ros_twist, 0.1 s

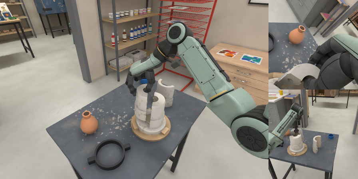R 552 -8 1001, 0 0 -100, 77 64 0, 26, tips 20 33 148, 31 78 150, 8 78 150, -14 51 67. Base. Camera 211 344 1364, 59 -55 -59, -68 -74 1

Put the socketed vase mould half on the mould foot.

twist: {linear: {x: -0.037, y: 0.021, z: -0.025}, angular: {x: -0.03, y: -0.04, z: -0.12}}
gripper: {position: 0.011}
thumb: {thumb_x: 0.000, thumb_y: 0.000, thumb_z: 0.000}
index: {index_x: 0.000, index_y: 0.000, index_z: 0.000}
middle: {middle_x: 0.000, middle_y: 0.000, middle_z: 0.000}
ring: {ring_x: 0.000, ring_y: 0.000, ring_z: 0.000}
cmd_vel: {linear: {x: 0.000, y: 0.000}, angular: {z: 0.00}}
